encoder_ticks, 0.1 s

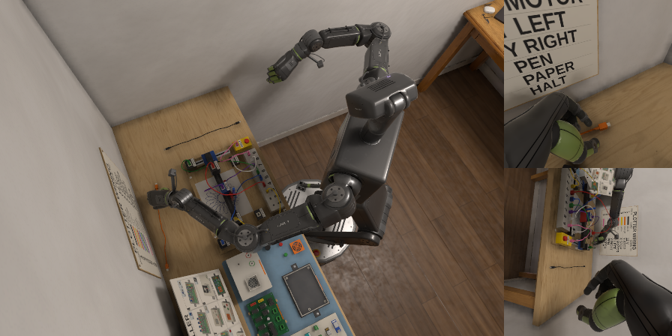R joints 34 81 -27 127 96 -47 -65, 440 -252 225, 67 0 -74, 0 100 0, 10, tips 15 29 124, 15 64 125, 6 44 74, -10 41 66, -21 39 59. L joints 64 42 -73 58 54 -34 72, 699 331 38, 29 -42 -86, -82 -57 0, 11, tips 15 -28 124, 15 -65 126, 6 -43 74, -10 -40 66, -21 -39 59. Torso joints 458. Base. Camera 209 638 1424, 11 -37 -92, -93 -37 3
2434,2971,1742,3494,3136,1516,1303,10,15,29,124,15,64,125,6,44,74,-10,41,66,-21,39,59,2773,2529,1213,2712,2667,1656,2870,11,15,-28,124,15,-65,126,6,-43,74,-10,-40,66,-21,-39,59,458,0,0,2048

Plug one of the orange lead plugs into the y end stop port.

2434,2971,1742,3494,3136,1516,1303,10,16,29,124,14,64,126,6,44,74,-10,41,66,-21,39,59,2773,2529,1214,2712,2663,1652,2877,10,15,-29,124,15,-65,125,6,-43,74,-10,-40,66,-21,-39,59,458,0,0,2048
